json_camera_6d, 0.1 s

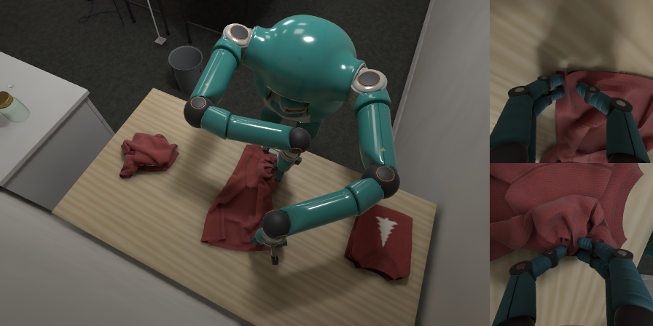R 119 27 1012, -14 38 91, 27 -87 41, 15, tips 0 -16 142, 12 17 145, -12 16 145. L 74 258 916, -2 44 90, -100 3 -4, 16, tips 0 15 143, 12 -18 145, -12 -18 145. Base. Camera 950, 1 -44 -90
{"right": {"position": [0.119, 0.027, 1.012], "rotation": [-0.952, -0.304, -0.014, 0.273, -0.872, 0.407], "gripper": 0.015, "thumb": [0.000, -0.016, 0.142], "index": [0.012, 0.017, 0.145], "middle": [-0.012, 0.016, 0.145]}, "left": {"position": [0.074, 0.258, 0.916], "rotation": [0.047, 0.897, -0.439, -0.999, 0.034, -0.037], "gripper": 0.016, "thumb": [0.000, 0.015, 0.143], "index": [0.012, -0.018, 0.145], "middle": [-0.012, -0.018, 0.145]}, "base": [0.000, 0.000, 0.000]}

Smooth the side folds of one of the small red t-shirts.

{"right": {"position": [0.119, 0.027, 1.012], "rotation": [-0.952, -0.304, -0.014, 0.273, -0.872, 0.407], "gripper": 0.007, "thumb": [0.000, -0.012, 0.142], "index": [0.012, 0.013, 0.144], "middle": [-0.012, 0.013, 0.144]}, "left": {"position": [0.074, 0.258, 0.916], "rotation": [0.047, 0.897, -0.439, -0.999, 0.033, -0.039], "gripper": 0.010, "thumb": [0.000, 0.012, 0.142], "index": [0.012, -0.014, 0.144], "middle": [-0.012, -0.014, 0.145]}, "base": [0.000, 0.000, 0.000]}
